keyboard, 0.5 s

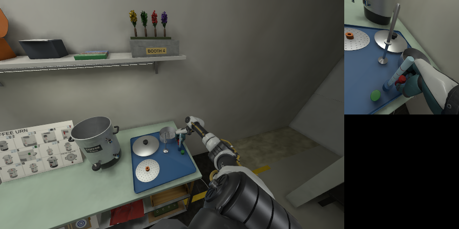R 60 690 603, -10 98 -18, -88 0 48, 4, tips 15 33 124, 16 59 125, 7 44 64, -10 41 57, -21 40 52. Base. Head -46 35. Camera 747, 1 58 81, 100 -1 0

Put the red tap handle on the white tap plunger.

> a55 r66 w24 e16 x4 middle 0 1 -1 ring -1 2 -2
